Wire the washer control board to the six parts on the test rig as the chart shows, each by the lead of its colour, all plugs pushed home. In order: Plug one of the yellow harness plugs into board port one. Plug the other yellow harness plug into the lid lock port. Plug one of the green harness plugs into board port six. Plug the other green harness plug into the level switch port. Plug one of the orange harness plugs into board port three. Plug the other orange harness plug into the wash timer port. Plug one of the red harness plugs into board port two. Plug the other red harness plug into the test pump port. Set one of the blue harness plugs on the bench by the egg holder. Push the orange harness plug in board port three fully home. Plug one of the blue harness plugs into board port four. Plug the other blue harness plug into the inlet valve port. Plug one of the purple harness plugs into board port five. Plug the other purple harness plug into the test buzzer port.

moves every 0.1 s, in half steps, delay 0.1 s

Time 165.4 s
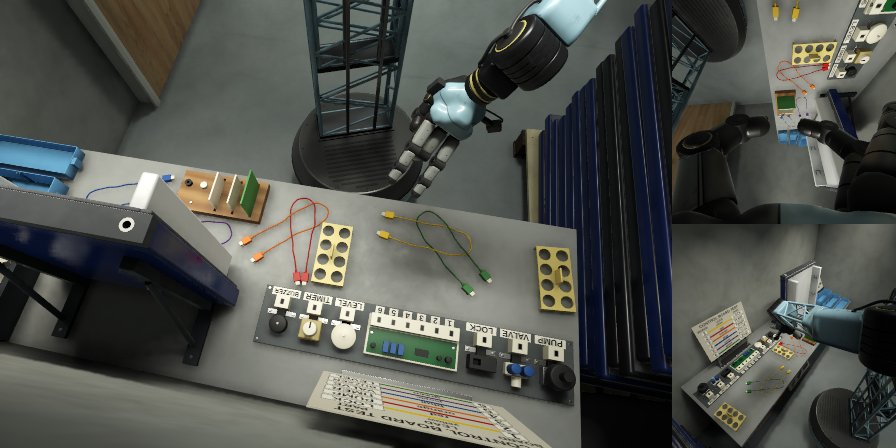C570 R537683366449586502477488403034t500470658i530624657m500527660r470624657e632581455

hold
hold
R500502500
R500508500e500510500
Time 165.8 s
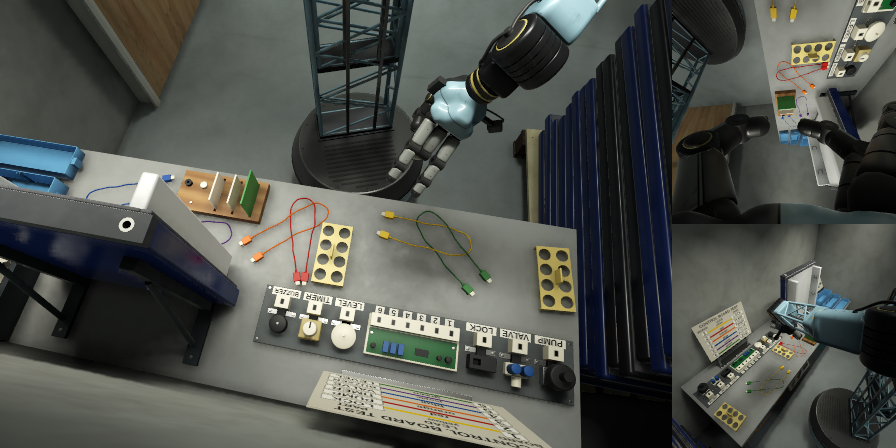C570 R537683367449586502476488404034t500470658i530624657m500527660r470624657e632581456

R500516500e500520500
R500526500e500528500
R500534500e500534500
R498542500e500542498
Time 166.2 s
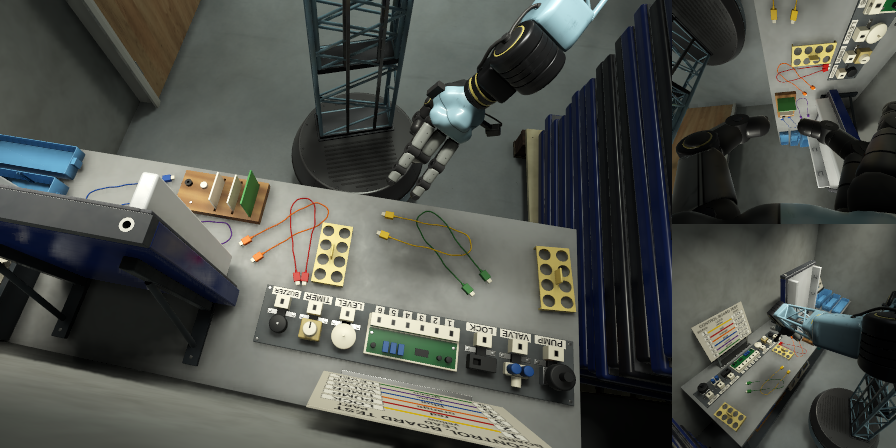C570 R537686367449586502476488404034t500470658i530624657m500527660r470624657e632584456

R498550500e500546496
R500548500e500542496
R500542500e500538498
R500534500e498534500
